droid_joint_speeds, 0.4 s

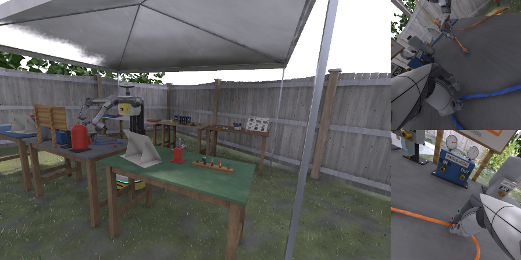R joints 47 82 -86 106 -154 26 -87, 506 -413 29, 1 20 -98, 99 -17 -2, 0, tips 17 41 136, 26 54 136, 7 57 136, -11 47 60. L joints 95 19 -135 74 -143 -17 -124, 601 0 32, 10 -2 -99, -5 100 -3, 24, tips 15 -30 134, 25 -69 135, 7 -72 135, -11 -44 71. Torso joints 834. Base. Camera 1855 1883 586, -90 -40 -19, -41 91 4

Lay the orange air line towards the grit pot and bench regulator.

[0.27, 0.01, -0.37, -0.42, 0.38, -0.46, -0.33, 1.00, 0.000, 0.008, -0.004, 0.000, 0.000, 0.000, -0.002, -0.005, -0.004, 0.000, 0.000, 0.000, 0.06, 0.68, 0.35, 0.69, 0.22, 0.51, -0.32, 0.77, 0.001, -0.003, 0.001, -0.001, 0.004, 0.000, 0.000, 0.000, 0.000, 0.000, 0.000, 0.000, 0.000, 0.000, 0.000, 0.000]
